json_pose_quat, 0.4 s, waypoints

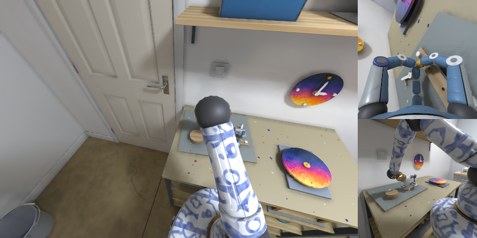R 513 -57 52, 8 -88 -47, -5 47 -88, 13, tips 0 -13 130, 15 7 132, -13 5 131. Base. Camera 16 171 685, 65 17 -74, 25 -97 0
{"arm": {"position": [0.513, -0.057, 0.052], "rotation": [0.022, -0.044, 0.856, -0.515], "gripper": 0.013, "thumb": [0.000, -0.013, 0.130], "index": [0.015, 0.007, 0.132], "middle": [-0.013, 0.005, 0.131]}, "base": [0.000, 0.000, 0.000]}

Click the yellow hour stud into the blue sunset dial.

{"arm": {"position": [0.514, -0.055, 0.038], "gripper": 0.000, "index": [0.010, 0.006, 0.129], "middle": [-0.008, 0.004, 0.129]}}
